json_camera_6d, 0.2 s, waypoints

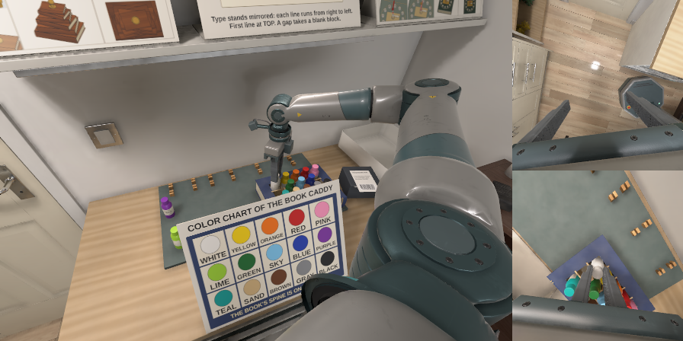R 71 19 826, 0 74 67, 42 -61 67, 23. L -656 399 91, 0 74 67, 71 -47 53, 128. Base. Head -45 42. Camera 690, 0 -74 -67
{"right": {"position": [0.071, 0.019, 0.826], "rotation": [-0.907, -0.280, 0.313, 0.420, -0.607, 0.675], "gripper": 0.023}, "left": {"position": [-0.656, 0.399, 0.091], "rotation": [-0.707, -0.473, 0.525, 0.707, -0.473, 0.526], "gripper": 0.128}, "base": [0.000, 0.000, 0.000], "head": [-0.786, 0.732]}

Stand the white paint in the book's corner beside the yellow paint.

{"right": {"position": [0.072, 0.026, 0.832], "rotation": [-0.904, -0.289, 0.314, 0.427, -0.608, 0.669], "gripper": 0.041}, "left": {"position": [-0.656, 0.399, 0.090], "rotation": [-0.707, -0.474, 0.525, 0.707, -0.473, 0.526], "gripper": 0.128}, "base": [0.000, 0.000, 0.000], "head": [-0.775, 0.732]}
